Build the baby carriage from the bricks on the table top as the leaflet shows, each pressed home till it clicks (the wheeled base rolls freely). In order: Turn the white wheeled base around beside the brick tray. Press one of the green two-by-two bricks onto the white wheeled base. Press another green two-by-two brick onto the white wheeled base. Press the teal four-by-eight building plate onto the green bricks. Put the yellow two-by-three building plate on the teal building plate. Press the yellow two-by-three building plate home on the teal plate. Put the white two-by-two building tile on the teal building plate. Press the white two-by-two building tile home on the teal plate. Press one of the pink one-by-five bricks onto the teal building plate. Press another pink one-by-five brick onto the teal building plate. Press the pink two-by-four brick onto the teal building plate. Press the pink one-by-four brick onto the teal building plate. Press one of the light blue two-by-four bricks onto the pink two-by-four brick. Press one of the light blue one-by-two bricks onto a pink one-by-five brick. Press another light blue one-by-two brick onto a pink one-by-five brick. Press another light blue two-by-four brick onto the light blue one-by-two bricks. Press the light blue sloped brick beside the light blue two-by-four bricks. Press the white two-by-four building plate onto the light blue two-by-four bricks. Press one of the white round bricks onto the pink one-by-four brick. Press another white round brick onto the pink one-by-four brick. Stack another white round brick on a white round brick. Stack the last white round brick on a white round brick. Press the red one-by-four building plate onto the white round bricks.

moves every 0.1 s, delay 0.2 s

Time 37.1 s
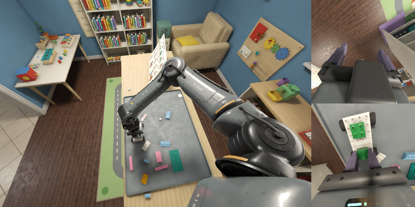C558 R468691313500600500599500513030e520579344 L401683119500600500558500582094e433546107 E445558

hold
hold
R502506499
R502507499
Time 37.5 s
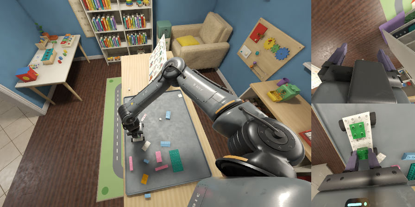C558 R468691313500600500599500513030e520579344 L401683119500600500558500582094e433546107 E445558

R502506499499500499500
hold
hold
hold
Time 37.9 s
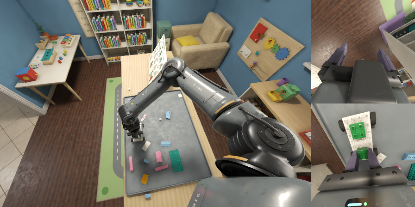C558 R468692314500600500599500513030e520580344 L401683119500600500558500582094e433546107 E445558

R501504500500500500510
R501502500500500500506
R500501500
hold
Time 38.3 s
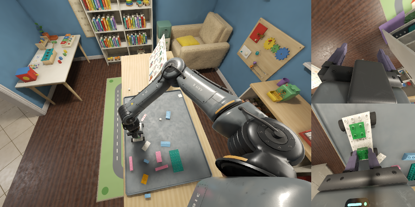C558 R468692314500600500599500513030e520580344 L401683119500600500558500582094e433546107 E445558

hold
hold
hold
hold
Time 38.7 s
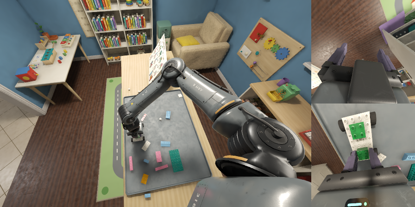C558 R468692314500600500599500513036e520580344 L401683119500600500558500582094e433546107 E445558

hold
R500495500
R501490499500500500538
R506487497
R514487492
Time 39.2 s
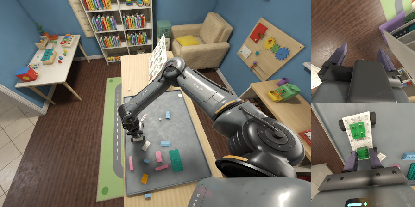C558 R468690313500600500599500513036e520579344 L401683119500600500558500582094e433546107 E445558

R529492483
R543498475500499500500e518500508
R553501469e519503507
R556500467500499500500e519506506
